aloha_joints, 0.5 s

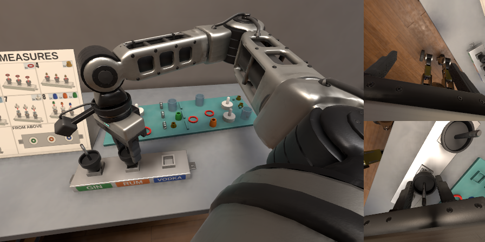R joints 100 48 -96 122 96 -88 -21, 362 -156 972, 0 0 -100, 100 10 0, 46. L joints 140 40 -122 83 -54 99 -145, 452 251 1178, 0 0 -100, 0 -100 0, 110. Torso joints 402. Base. Head -47 41. Camera 98 -62 1284, 51 -56 -65, -74 -68 0
[2.449, 0.697, -2.131, 1.452, -0.948, 1.719, -2.528, 1.00, 1.738, 0.830, -1.670, 2.130, 1.679, -1.528, -0.375, 0.42, 0.402, 0.000, 0.000, 0.000, -0.826, 0.709]

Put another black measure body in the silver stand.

[2.449, 0.698, -2.131, 1.452, -0.948, 1.719, -2.528, 1.00, 1.715, 0.831, -1.683, 2.133, 1.648, -1.510, -0.373, 0.57, 0.402, 0.000, 0.000, 0.000, -0.826, 0.709]
